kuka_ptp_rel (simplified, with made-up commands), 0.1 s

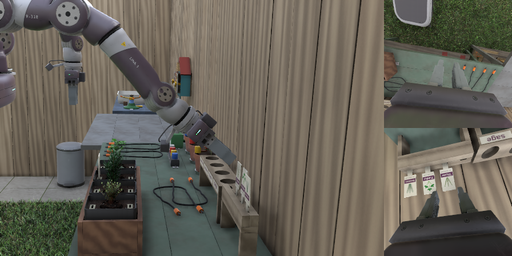R joints 6 66 12 61 -30 -11 26, 742 -240 229, 77 1 -64, -1 100 1, 47. L joints 51 13 40 100 -1 26 -51, 273 452 263, 0 1 -100, 0 100 1, 24. Torso joints 867. Base. Camera 510 -1255 495, 14 97 -19, 99 -13 4

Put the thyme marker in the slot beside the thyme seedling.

R: PTP_REL {A1 -0.16, A2 1.98, A3 -1.50, A4 -1.14, A5 -1.27, A6 0.62, A7 1.41}
